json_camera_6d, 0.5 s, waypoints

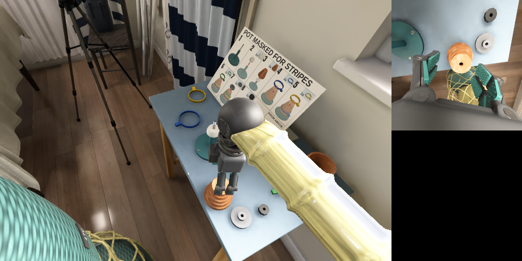R 74 125 583, -5 63 78, 1 78 -63, 80. Camera 1413, 4 -62 -78
{"arm": {"position": [0.074, 0.125, 0.583], "rotation": [0.999, 0.022, 0.045, 0.011, 0.776, -0.630], "gripper": 0.080}}

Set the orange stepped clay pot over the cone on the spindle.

{"arm": {"position": [0.075, 0.132, 0.584], "rotation": [0.999, 0.022, 0.045, 0.011, 0.777, -0.630], "gripper": 0.080}}
